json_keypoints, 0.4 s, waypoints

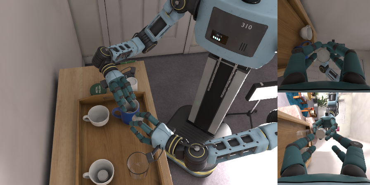R 525 -175 217, 41 90 -16, 12 12 99, 45, tips 19 -31 131, 19 30 131, -19 31 131, -19 -30 131. L 565 -110 200, -1 -99 -16, -4 -16 99, 11, tips 19 16 128, 19 -12 128, -19 -25 131, -19 24 131. Camera 883 133 873, -50 -37 -78, -59 80 0
{"right": {"points": [475.2, -283.2, 236.1, 520.7, -179.3, 185.2, 528.3, -171.6, 249.3], "thumb": [18.8, -30.8, 130.6], "index": [18.6, 30.5, 130.8], "middle": [-18.6, 30.7, 131.0], "ring": [-18.6, -30.1, 130.8]}, "left": {"points": [566.8, 8.9, 218.9, 564.5, -112.1, 215.2, 565.8, -107.1, 184.2], "thumb": [18.6, 15.7, 128.3], "index": [18.6, -11.9, 127.6], "middle": [-18.6, -25.1, 131.1], "ring": [-18.6, 23.8, 131.0]}}

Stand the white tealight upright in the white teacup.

{"right": {"points": [483.8, -301.0, 269.3, 516.4, -227.1, 174.7, 530.4, -193.2, 228.6], "index": [18.6, 30.6, 130.7], "middle": [-18.6, 30.8, 131.0], "ring": [-18.6, -30.2, 130.8]}, "left": {"points": [566.2, -23.0, 228.0, 558.8, -131.8, 175.6, 569.1, -116.1, 150.9], "thumb": [18.6, 15.6, 128.7], "index": [18.6, -12.1, 127.7], "middle": [-18.6, -12.0, 127.8], "ring": [-18.6, 11.7, 127.8]}}
